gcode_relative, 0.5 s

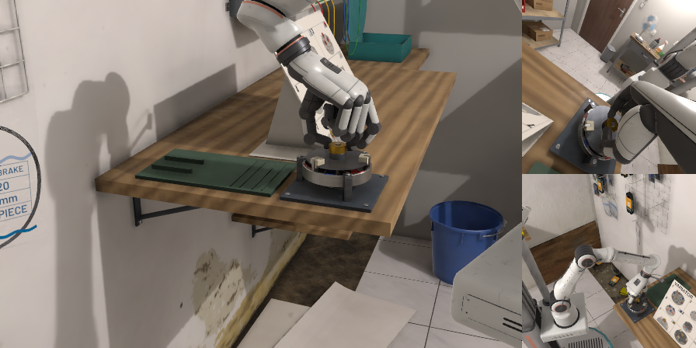R 526 -17 76, 0 0 -100, -91 -41 1, 12, tips 24 43 154, 26 88 156, 9 64 89, -15 61 79, -31 59 72. Base. Camera -138 880 473, 65 -67 -37, -72 -69 -1

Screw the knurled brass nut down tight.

G91 G1 X0.0 Y0.9 Z8.9 A-0.3 B0.1 C0.6 S18.8
M100 (thumb) -3.2 -13.3 3.5
M100 (index) -0.8 14.0 3.9
M100 (middle) 0.0 -0.5 1.0
M100 (ring) 0.2 -0.8 1.2
M100 (little) -0.6 0.2 1.0
M100 (base) -0.1 0.2 0.0
